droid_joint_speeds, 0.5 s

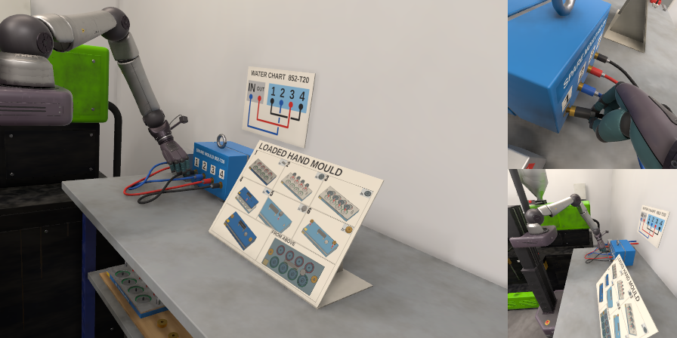R joints -37 77 -11 73 137 -43 -13, 599 158 55, 37 7 -93, -1 -100 -8, 0, tips 12 52 119, 17 55 122, 6 44 66, -10 40 59, -21 40 53. Torso joints 903. Base. Camera -127 -1103 464, 62 74 -24, 78 -62 11

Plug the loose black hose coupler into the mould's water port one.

[0.01, 0.01, 0.00, -0.04, 0.02, -0.01, -0.03, 1.00, 0.000, 0.000, 0.000, 0.000, 0.000, 0.000, 0.000, 0.002, -0.004, -0.002, 0.002, -0.002, -0.001, 0.004, -0.004, 0.000, -0.001, 0.000, 0.000]
